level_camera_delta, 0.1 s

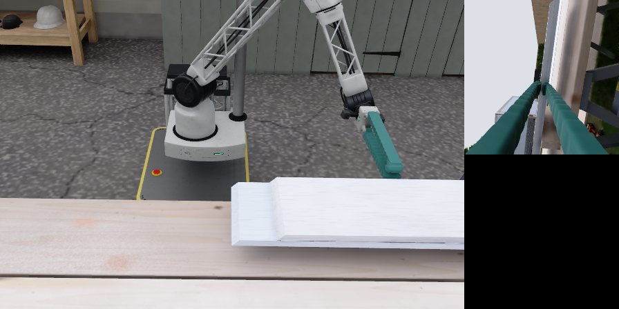R 479 787 1072, 1 0 -100, 0 100 0, 5. Camera 1655, 2 57 82, 100 -3 0

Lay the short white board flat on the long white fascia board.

R501482540500500500540
